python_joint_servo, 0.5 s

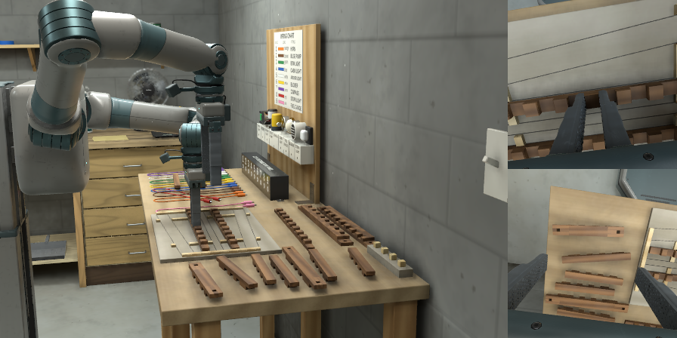R joints -12 120 18 123 -62 78 -142, 429 -423 263, 0 0 -100, 0 100 0, 128. L joints 80 13 -91 119 -100 92 -74, 432 -33 41, 0 0 -100, 0 100 0, 20. Torso joints 712. Base. Camera 237 -1828 550, 20 96 -19, 98 -21 -1
right.servo_j([-0.202, 2.101, 0.312, 2.151, -1.090, 1.354, -2.477])
right.gripper.move(0.128)
left.servo_j([1.405, 0.220, -1.586, 2.069, -1.739, 1.604, -1.290])
left.gripper.move(0.020)
torso.move(0.712)
base.move(0.000, 0.000, 0.000)

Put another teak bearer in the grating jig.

left.servo_j([1.395, 0.219, -1.595, 2.066, -1.754, 1.598, -1.291])
left.gripper.move(0.000)
